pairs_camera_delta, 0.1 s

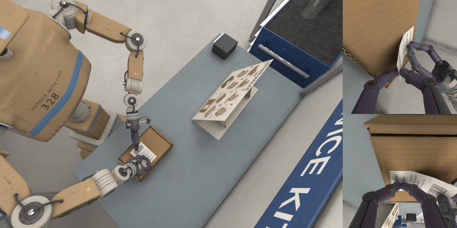R -118 229 937, 36 -4 93, -73 -64 25, 0, tips 0 -5 145, 0 8 146. L -176 166 943, 7 98 17, 43 12 -89, 0, tips 0 6 145, 0 -6 146. Base. Camera 1049, -1 -36 -93

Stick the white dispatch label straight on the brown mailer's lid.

R: position x=-2 y=+3 z=+7 rotation rx=-0.2 ry=-0.5 rz=+0.2 thumb thumb_x=+0 thumb_y=+8 thumb_z=-3 index index_x=+0 index_y=-13 index_z=-5 | L: position x=+1 y=+1 z=+0 rotation rx=+0.0 ry=-0.1 rz=+0.1 thumb thumb_x=+0 thumb_y=-7 thumb_z=-3 index index_x=+0 index_y=+11 index_z=-5 | base forward=+0 left=+0 turn_left=+0.0
